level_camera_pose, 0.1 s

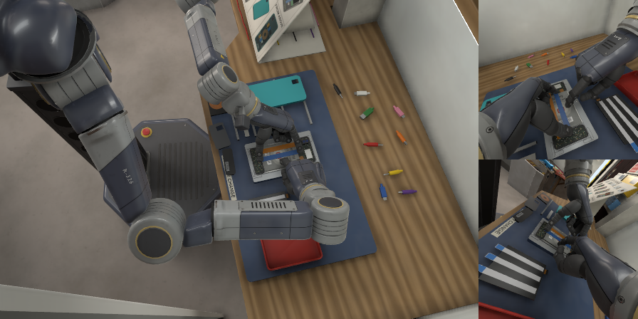R 95 891 288, -2 100 9, -17 -9 98, 0, tips 33 78 95, 28 110 121, 5 40 64, -10 38 58, -22 37 54. L 65 880 368, 10 88 -46, -98 0 -21, 56, tips 16 1 125, 16 -96 126, 6 -44 64, -10 -41 57, -22 -41 52. Base. Camera 920, -3 93 37, 100 4 0
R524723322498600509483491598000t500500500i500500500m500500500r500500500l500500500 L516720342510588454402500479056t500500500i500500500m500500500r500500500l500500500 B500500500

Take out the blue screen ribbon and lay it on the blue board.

R524725322499600505483495598000t500500501i499489503m500500501l500499501 L518721342510589454402499479042t500486501i500510501m500499498
